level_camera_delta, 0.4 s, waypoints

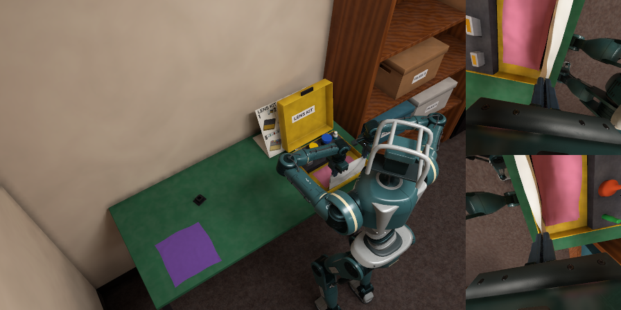R 581 1616 1306, 0 100 0, -51 0 86, 2. L 409 1626 1202, -1 100 -1, 52 0 -85, 2. Base. Camera 1764, -5 77 64, 100 7 0

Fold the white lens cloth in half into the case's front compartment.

R494514509500500500499 L494513508500500500499 B500500500
